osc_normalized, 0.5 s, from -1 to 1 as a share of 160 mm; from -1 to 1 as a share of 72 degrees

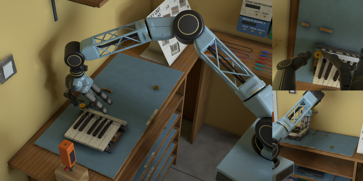R 833 287 88, 0 -1 -100, -91 -42 0, 35, tips 0 -30 176, 30 125 157, 0 28 178, -30 124 157. Camera -124 1021 1223, 49 -57 -67, -76 -65 0

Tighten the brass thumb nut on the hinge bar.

[0.007, 0.004, -0.004, 0.000, 0.008, -0.048, 0.74, 0.000, 0.050, -0.002, 0.000, 0.000, 0.000, 0.000, -0.044, 0.000, 0.000, 0.000, 0.000]
